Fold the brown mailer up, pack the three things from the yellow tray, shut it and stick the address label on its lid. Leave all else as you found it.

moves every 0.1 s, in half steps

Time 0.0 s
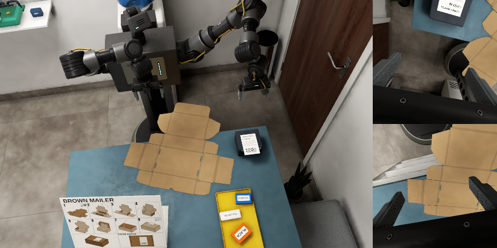C558 R440800474500600500599500513110e378725461 L562804472500600500401500488110e559726535

hold
R500496500 L500496500
R500484500e500484500 L500484500e500484500
R500468500e500468500 L500468500e500468500
R499452502e499454502 L498450499e498452499
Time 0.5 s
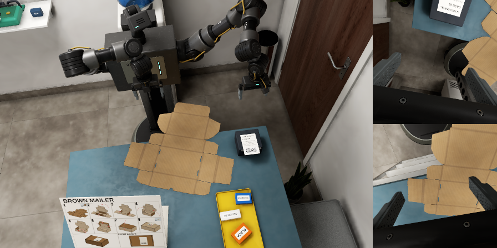C558 R440797474500600500599500513110e378722462 L562801472500600500401500487110e558723535

R499446502e498450503 L497444501e496450500
R500444500e497448505 L499444502e495448501
R498450499e499452502 L500450500e499452502
R500452500e500454500 L500454500e500454500
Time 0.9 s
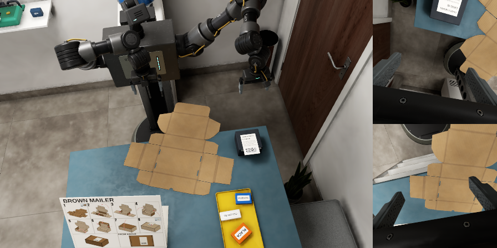C558 R439786474500600500599500512110e377712462 L562790472500600500401500487110e558713536

R500454500e501454498 L500456500e501456498
R500456500e501454498 L500456500e500454500
R499456502e501454498 L500454500e500454500
R499454502e500454500 L500452500e500454500
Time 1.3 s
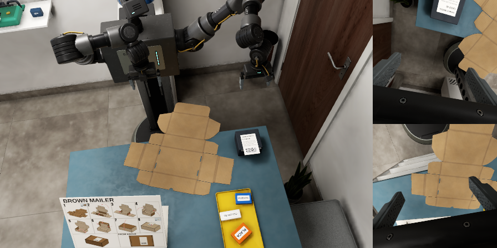C558 R440778474500600500599500512110e377703462 L562781472500600500401500487110e558704535

R500460500e501458498 L499460502e504458500
R500472500e501466494 L499472502e507466500
hold
L501498498
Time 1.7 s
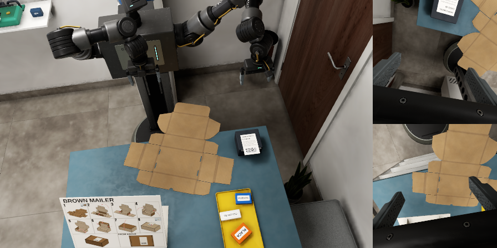C558 R440772474500600500599500513110e378697461 L562775472500600500401500488110e559698535

hold
R498498499 L498498499
hold
E499500
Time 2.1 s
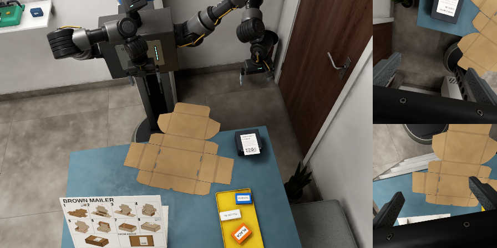C558 R440772474500600500599500513110e378697461 L562776472500600500401500488110e559698535

E486495
E460486
E430477
E413471
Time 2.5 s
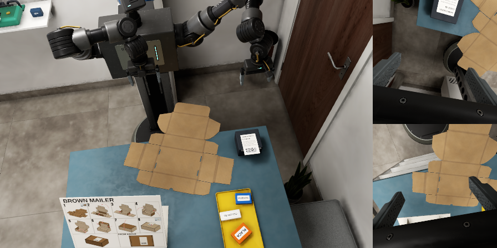C558 R440772474500600500599500513110e378697461 L562776472500600500401500488110e559698535

E418473
E444481
hold
hold
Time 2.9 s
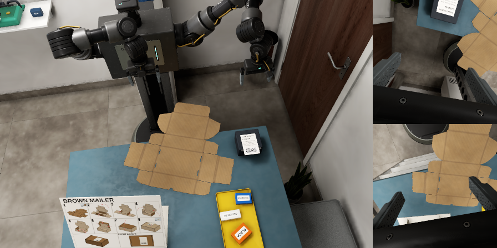C558 R439772474500600500599500513110e378697461 L561776472500600500401500488110e559698535

hold
hold
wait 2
B500500501
B501500511
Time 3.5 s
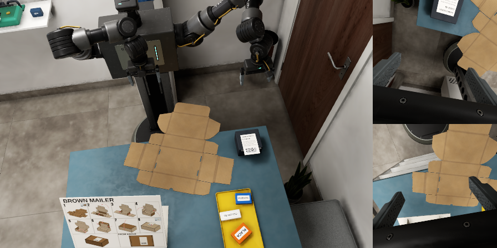C558 R439772474500600500599500513110e378697461 L562776472500600500401500487110e559698535

B502500529
R502500500 L502500502 B503500547
R506500503 L505502505 B503500554
B503500551
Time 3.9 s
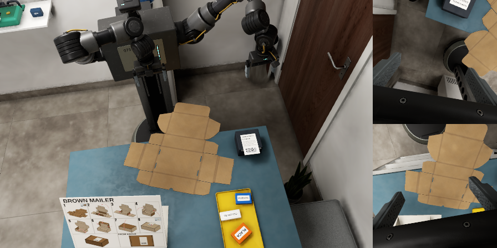C558 R448772475500600501597500524110e388697456 L570776487500600500403500476110e560698550

B502500539
B501500520
L493496496
R493500496 L494496494
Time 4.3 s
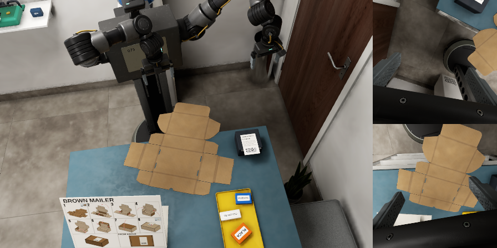C558 R455772477500600500595500531110e396697453 L575776498500600500405500469110e560698559

hold
R500500500
hold
hold
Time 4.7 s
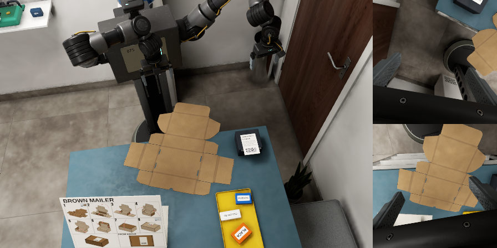C558 R454772477500600500595500530110e395697453 L574776497500600500405500470110e560698558

hold
hold
hold
hold
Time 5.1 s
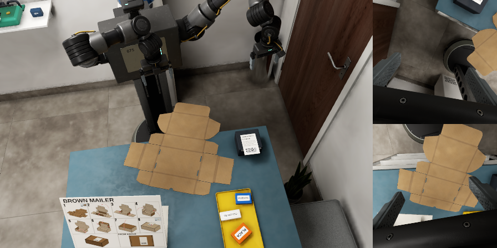C558 R453772476500600500595500530110e395697453 L574776497500600500405500470110e560698558

hold
L501500503
L505502506497500501500
L508508513497500503500
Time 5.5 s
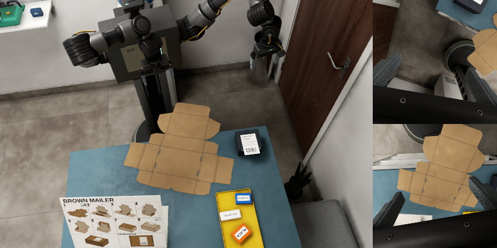C558 R454772477500600500595500530110e395697453 L575776497500600500405500470110e560698559

L516514522494500505500
L522520530492500506500e515522540
L525528535489502507500e517528552
L525538539489504509500e520538557
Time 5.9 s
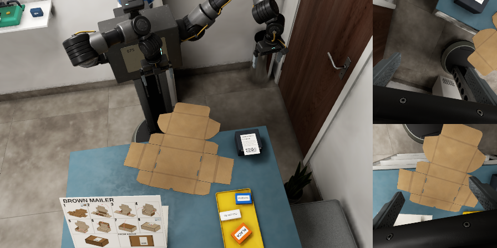C558 R454772477500600500595500530110e395697453 L578780502496600495405494470110e563702567

L523548541486506510500e527552561
L518560537486506512500e530562564
L511570533483510514500e533574563
L500582525482512517500e536586559
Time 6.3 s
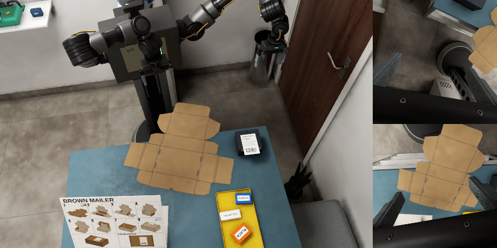C558 R454772477500600500595500530110e395697453 L582791510487598485404484476110e569714579

L489590513479518519500
L475598500478522518500
L461602486478526518500e536612524
L445602468476530518500e537620509
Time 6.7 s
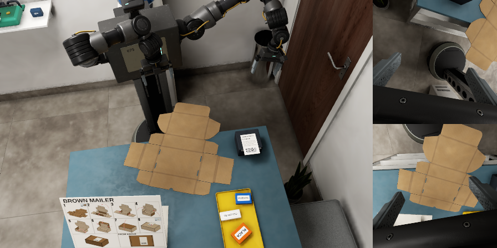C558 R454772477500600500595500530110e395697453 L578809510472592474405469493110e576734587

L429598453474536517500e536622492
L416590440472540514500e532616472
L404580430473544513500e531608453
L392568422474546511500e527596433
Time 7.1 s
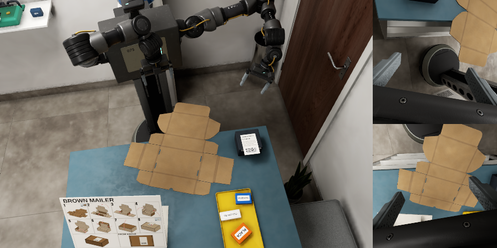C558 R454772477500600500595500530110e395697453 L565825501457584468410461519110e582757583

L386556422473548506500e523582421
L383544424474550504500e519570414
L386532429473552500500e515550406
L391522434474552496500e509534398
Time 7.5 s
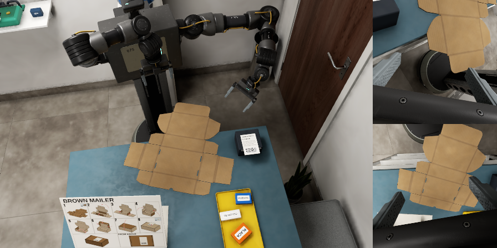C558 R454772477500600500595500530110e395697453 L541837485442576471426465558110e586771566

L396516444475552494500e506520395
L401512454477550493500e501508396
L415508463478546489500e498492407
L429504472481542488500e495484410
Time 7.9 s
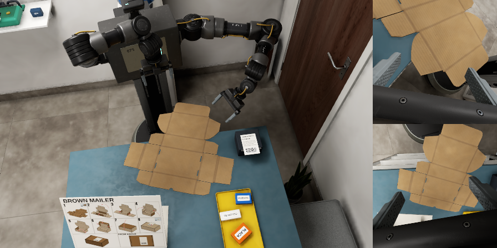C558 R454772476500600500595500530110e395697453 L522839475437575480449480584110e587773546

L442502478481540486500e491478422
L453502483485536487500e489474427
L464502487487530488500e490472438
L472500489489526488500e486470450
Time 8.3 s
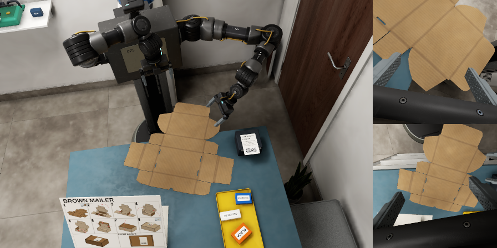C558 R454772477500600500595500530110e395697453 L512840471440579487471493595110e585768532

L481500494490520491500e490472463
L486502498494516492500e493478468
L492500500495510494500e495484482
L494500498
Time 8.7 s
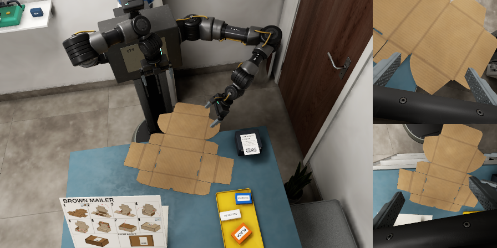C558 R454772477500600500595500530110e395697453 L509840470443582490482500598110e583764526

L498500499
hold
hold
R494538479506526494486e477520472 L500528500500502500460
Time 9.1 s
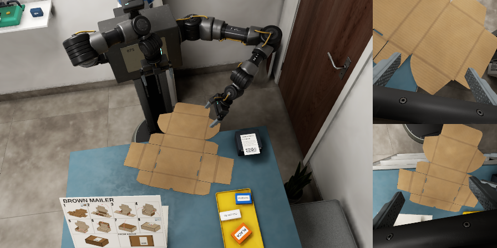C558 R454772477500600500595500530110e395697453 L509840470444582490482500598110e583763525

R490576459512552487500e460552435 L500552500500502500460
R484602443517568484500e449584409 L498550499502502501460
R486602439520570483500e448596410 L499522496500500500460
R487602441518570483500 L499504497500500500460
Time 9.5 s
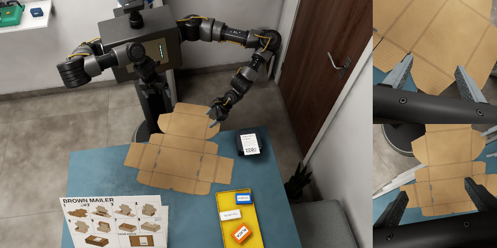C558 R451791466512599509598489485096e387710438 L509848470443582490483500599064e582767524

R487600448518570483500 L499498502500500500460
R489598448516568484500 L499498504500500500460
R488598444516568484500 L501498503500500500460
R488600440516568484500e435618452 L500500500500500500471
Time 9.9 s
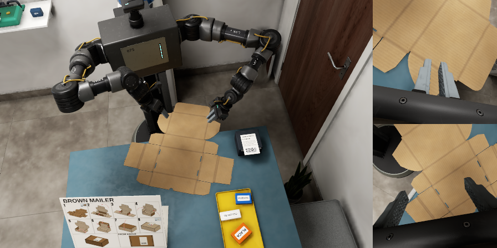C558 R449810456528595511579484441096e376731426 L509848470443582491483500599007e582767524

R488600440518570483500e428622461
R486600439518570483500e429618473
R486600439516570484500e431606485
R486598439516568484500
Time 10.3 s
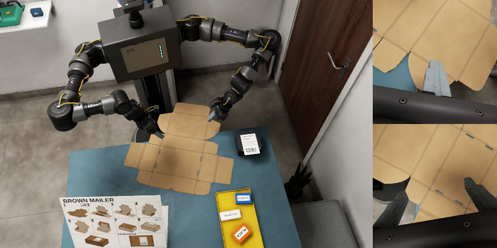C558 R447830444542591506542487410096e363753420 L509848470443582491483500599000e582767524

R488598440516568484500
R486598437516570482500
R486600437516568484500
R486596443513560485500
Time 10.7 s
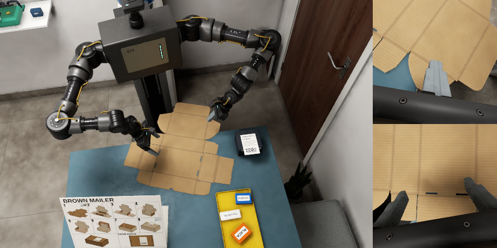C558 R444850432551586495497496400096e351774421 L509848470443582491483500599000e583768524

R489592455510548488500
R496582474507528492500
R499572489501512496500
R501544496
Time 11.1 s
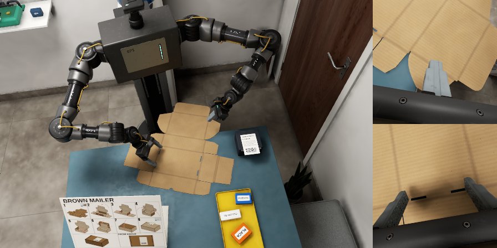C558 R443865427553584489479500402096e347789425 L509848470443582491483500599000e583768524

R500520500
hold
hold
hold
R503500499500500500504
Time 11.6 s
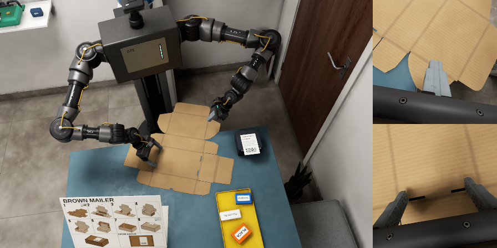C558 R443866427553584488479500402096e346791425 L509848470443582491483500599000e583768524

R505504497e507494498
R505508497
R504510499
R502512501
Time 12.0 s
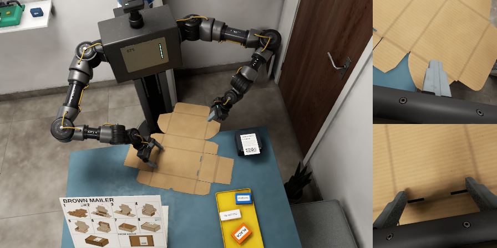C558 R444868427553584488479500402100e348790425 L509848470443582491483500599000e582767524

R502512501
R500512500
R500510500
R500500500
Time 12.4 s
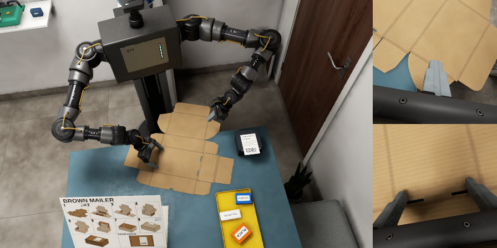C558 R444869427553584489479500402100e348792425 L509848470443582491483500599000e582767524

hold
hold
hold
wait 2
R501504498500500500490
